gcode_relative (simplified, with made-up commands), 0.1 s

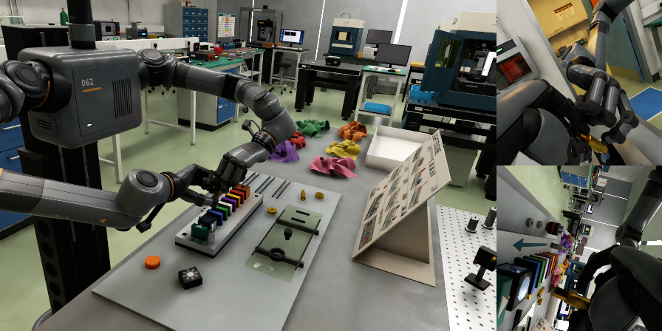R 513 -41 134, 68 61 -40, -61 78 16, 15, tips 18 25 108, 26 68 109, 6 44 76, -13 39 68. L 522 -31 153, -26 -34 -90, 6 93 -36, 1, tips 15 -34 123, 25 -59 125, 6 -44 121, -13 -42 57. Base. Camera 888 -692 545, -38 83 -40, 89 44 7

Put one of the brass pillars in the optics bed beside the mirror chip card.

T1 G91 G1 X-6.4 Y-5.7 Z3.7 A0.0 B0.0 C0.0 S14.7
T1 M100 (middle) 0.0 -0.6 -1.0
T2 G91 G1 X0.0 Y0.0 Z0.0 A0.0 B0.0 C0.0 S0.0
